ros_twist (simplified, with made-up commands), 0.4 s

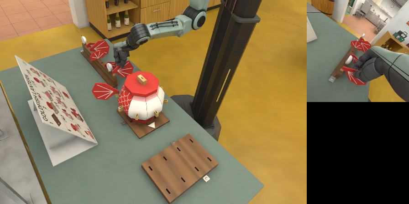R 504 119 885, 6 3 -100, 49 -87 0, 0, tips 19 47 149, 31 65 150, 9 65 150, -13 49 70. Base. Camera 488 1043 1584, -13 -67 -73, -99 12 6

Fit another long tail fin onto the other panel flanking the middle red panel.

twist: {linear: {x: -0.064, y: 0.033, z: 0.132}, angular: {x: -0.05, y: 0.00, z: 0.51}}
gripper: {position: 0.000}
thumb: {thumb_x: 0.000, thumb_y: 0.000, thumb_z: 0.000}
index: {index_x: 0.000, index_y: 0.000, index_z: 0.000}
middle: {middle_x: 0.000, middle_y: 0.000, middle_z: 0.000}
ring: {ring_x: 0.000, ring_y: 0.007, ring_z: -0.006}
cmd_vel: {linear: {x: 0.000, y: 0.000}, angular: {z: 0.000}}
